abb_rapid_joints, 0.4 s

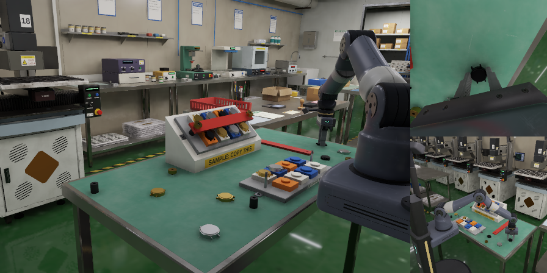R joints 53 71 49 0 61 -87, 432 -486 14, 0 0 -100, 56 -83 0, 35. Torso joints 527. Base. Camera -129 871 404, 66 -70 -27, -72 -69 3
MoveAbsJ [52.6,70.8,48.7,0.1,60.5,-86.9], vmax, fine, tool0;
g_MoveTo 35.5;
Set_torso [526.7];
Set_base [0.0,0.0,0.0];

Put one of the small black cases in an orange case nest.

MoveAbsJ [52.5,68.3,50.6,0.3,60.7,-85.8], vmax, fine, tool0;
g_MoveTo 23.8;
Set_base [0.1,-0.1,0.0];
